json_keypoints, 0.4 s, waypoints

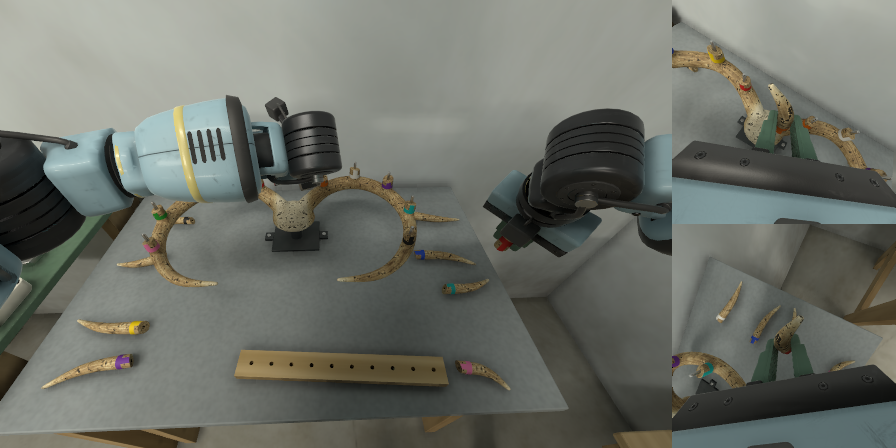R 491 -284 207, 35 -22 -91, -74 -66 -13, 19. L 660 78 220, 71 23 -67, 36 -93 7, 19. Base. Head 0 46. Camera 200 0 537, 70 0 -72, 0 -100 0
{"right": {"points": [449.1, -257.3, 315.9, 505.6, -270.7, 209.0, 476.4, -296.5, 204.0]}, "left": {"points": [575.0, 50.2, 299.7, 667.4, 59.3, 221.3, 653.1, 95.7, 218.5]}, "base": [0.0, 0.0, 0.000], "head": [-0.002, 0.798]}

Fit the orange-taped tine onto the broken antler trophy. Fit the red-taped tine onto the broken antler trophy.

{"right": {"points": [449.0, -257.2, 330.6, 504.6, -284.8, 227.3, 489.4, -299.8, 225.3]}, "left": {"points": [586.2, 0.2, 287.5, 682.8, 17.4, 217.6, 676.7, 37.9, 217.5]}}
